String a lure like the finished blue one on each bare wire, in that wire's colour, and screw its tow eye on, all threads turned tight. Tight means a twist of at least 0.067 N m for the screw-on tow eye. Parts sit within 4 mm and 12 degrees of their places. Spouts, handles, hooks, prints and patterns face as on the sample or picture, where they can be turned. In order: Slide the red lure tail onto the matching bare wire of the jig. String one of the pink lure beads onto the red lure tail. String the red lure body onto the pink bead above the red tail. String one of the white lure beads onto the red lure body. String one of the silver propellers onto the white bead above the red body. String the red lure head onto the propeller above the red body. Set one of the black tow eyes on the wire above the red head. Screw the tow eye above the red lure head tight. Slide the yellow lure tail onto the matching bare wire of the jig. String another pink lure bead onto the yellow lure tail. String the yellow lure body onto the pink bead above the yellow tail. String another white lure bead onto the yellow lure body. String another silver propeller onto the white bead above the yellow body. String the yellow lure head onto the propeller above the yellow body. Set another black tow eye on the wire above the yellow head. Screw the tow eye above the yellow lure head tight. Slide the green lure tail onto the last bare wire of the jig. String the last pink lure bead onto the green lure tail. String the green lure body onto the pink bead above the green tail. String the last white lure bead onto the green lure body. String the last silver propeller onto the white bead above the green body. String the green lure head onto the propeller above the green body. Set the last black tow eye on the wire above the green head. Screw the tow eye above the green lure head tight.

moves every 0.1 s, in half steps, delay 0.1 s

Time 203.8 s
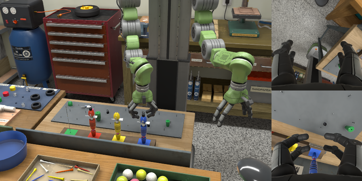C530 R510700528500600500599500511037t518473630i518526631m482526630r482474630e499654602 L603678493501600500405501470126t518574647i518426647m482426647r482574647e595630569

R526558519499522498500
R517542516499514498500
R508524509
R503514505500502500500
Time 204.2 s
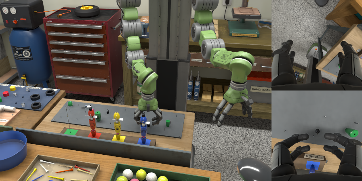C530 R516711532500600500600500497037t518474630i518526631m482526630r482474630e501657607 L603678494501600500405501470126t518574647i518426647m482426647r482574647e595630570

R499504503
Re499484503
hold
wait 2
R501518502t500506500i500495500m500495500r500504500
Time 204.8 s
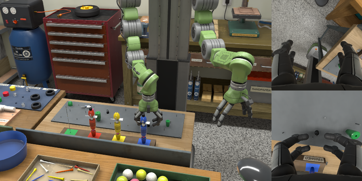C530 R516713532500600500600500496037t518474630i518526631m482526630r482474630e501658608 L603678494501600500405501470126t518574647i518426647m482426647r482574647e595630569

R501536502
R499534503i500495500m500495500r500504500
R499520503t500502500i500495500m500495500r500504500
R498508501t500501500i500495500m500495500r500504500
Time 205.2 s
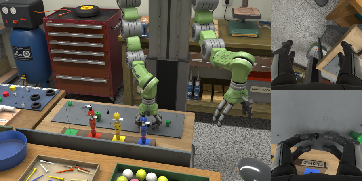C530 R516718532500600500600500496027t518479630i518522631m482521630r482478630e501658608 L603678494501600500405501470126t518574647i518426647m482426647r482574647e595630569

Rt500502500i500495500m500495500r500504500
Rt500503500i500495500m500495500r500504500
Rt500503500i500495500m500495500r500504500
Rt500504500i500495500m500495500r500504500
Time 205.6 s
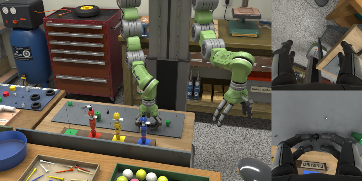C530 R516719532500600500600500496019t518481631i518516631m482516630r482482630e501658608 L603678494501600500405501470126t518574647i518426647m482426647r482574647e595630569

Rt500504500i500495500m500495500r500504501
Rt500504500i500495500m500495500r500504501
Rt500504500i500495500m500495500r500505500
Rt500499500i500500499m500495500r500505500
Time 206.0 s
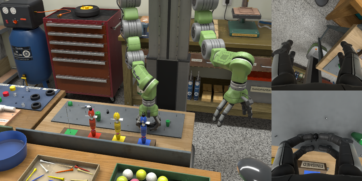C530 R516719532500600500600500496010t518485631i518511631m482510631r482486631e501658608 L603678494501600500405501470126t518574647i518426647m482426647r482574647e595630569

Ri500501499m500495500r500505500
Rr500505500
Rr500505500
Rt500504499i500496499m500497498r500503498
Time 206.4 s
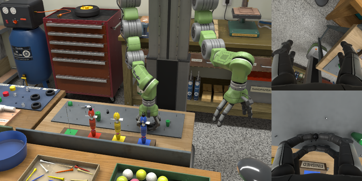C530 R516719532500600500600500496012t518484631i518512631m482505631r482491631e501658608 L603678494501600500405501470126t518574647i518426647m482426647r482574647e595630569

R499496503t500506497i500493497m500494496r500505496
R499482503t500508496i500490495m500491494r500508494
R499462503499494498500t500506497
R503438501500464500500
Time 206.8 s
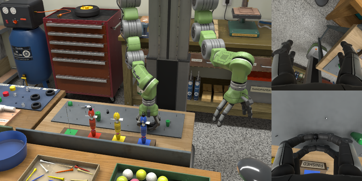C530 R516718532500600500600500496007t518487630i518510630m482505630r482493630e501658608 L603678494501600500405501470126t518574647i518426647m482426647r482574647e595630569

R505418501500430500500
R507402500500404500500
R503398501500392500500
R498394497500384500500
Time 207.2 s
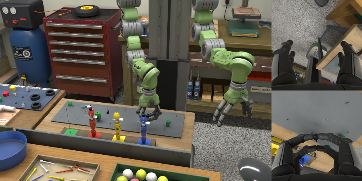C530 R517703532500600500593500538007t518487630i518510630m482504630r482493630e502656606 L603678494501600500405501470126t518574647i518426647m482426647r482574647e595630569

R488396496501384502500
R475400489501384502500
R462410483503384501500
R444426473503384501500
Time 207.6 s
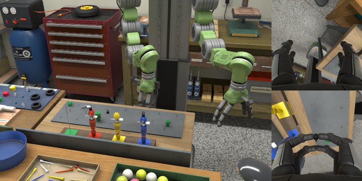C530 R515681530500600499536501593007t518487630i518510630m482504630r482493630e502646602 L603678494501600500405501470126t518574647i518426647m482426647r482574647e595630569

R429442464500384500500
R417456456499384498500
R414468454500386500500
R412478451498388501500
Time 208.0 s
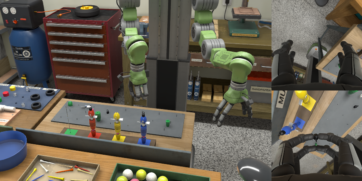C530 R502669523501600501455500590007t518487630i518510630m482504630r482493630e497631596 L603678494501600500405501470126t518574647i518426647m482426647r482574647e595630569

R413486452498394501500
R427504460497410499500
R445522470498426501500
R467532485498450501500
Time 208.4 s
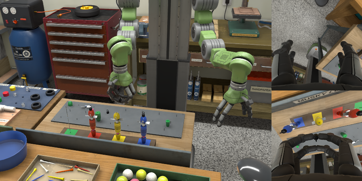C530 R484667513500600501407500536007t518487630i518510630m482504630r482493630e490622587 L603678494501600500405501470126t518574647i518426647m482426647r482574647e595630570

R485530495498472501500
R494524501497488499500
R497514502
R499506503
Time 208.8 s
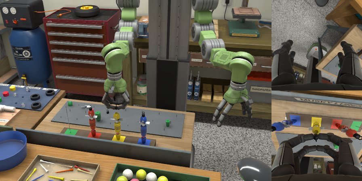C530 R480673510500600501401500512007t518487630i518510630m482504630r482493630e489623586 L603678494501600500405501470126t518574647i518426647m482426647r482574647e595630570

Re502462499
Re502460499
hold
hold
R498500501500496500500t500508496i500488493m500489493r500511493
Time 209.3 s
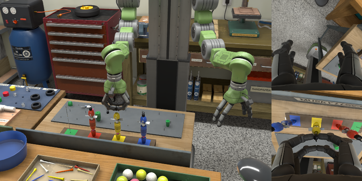C530 R480674510500600500401500512007t518487630i518510630m482504630r482493630e488624586 L603678494501600500405501470126t518574647i518426647m482426647r482574647e595630570

R497504499500492500500m500488493
R497512499i500487493r500512493
R498518501500500500500t501508496
R502512503500524500500
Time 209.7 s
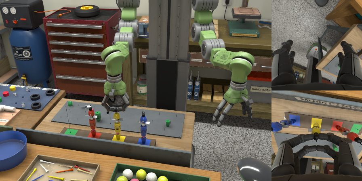C530 R480676509500600500400500508006t518487630i518510630m482504630r482493630e488624586 L603678494501600500405501470126t518574647i518426647m482426647r482574647e595630570

R507504503500550500500
R510500501500584500500
R512500497500608500500
R512500493500620500500
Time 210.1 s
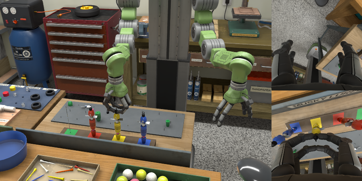C530 R481677509500600500413500550006t519487631i518510630m482504630r482493630e489627585 L603678494501600500405501470126t518574647i518426647m482426647r482574647e595630570

R508500490500622500500
R505500490500622500500
R502500487500622500500
R499500487500624500500
